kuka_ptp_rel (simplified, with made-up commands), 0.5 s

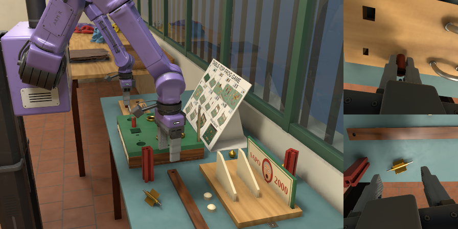R joints 158 14 -17 123 -3 -38 -12, 399 -370 172, 0 0 -100, 20 -98 0, 69. L joints 146 49 -10 121 -68 -37 45, 365 391 48, 0 0 -100, 3 -100 0, 16. Torso joints 785. Base. Camera 192 -1231 653, 22 90 -38, 97 -24 0

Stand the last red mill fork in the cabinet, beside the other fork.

R: PTP_REL {A1 0.05, A2 0.01, A3 -0.01, A4 -0.04, A5 0.03, A6 -0.10, A7 0.00}
L: PTP_REL {A1 13.34, A2 -1.90, A3 0.53, A4 6.49, A5 9.43, A6 -10.43, A7 2.63}
L: GRIP(0.0)
